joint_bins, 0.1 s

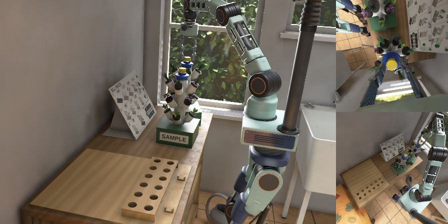R joints 33 37 -23 58 14 87 -147, 448 -418 393, 0 0 -100, 100 9 0, 48. Torso joints 439. Base. Camera 128 1473 790, 20 -91 -36, -97 -23 5

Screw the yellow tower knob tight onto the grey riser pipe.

128 128 128 128 128 128 128 15 128 128 128 128
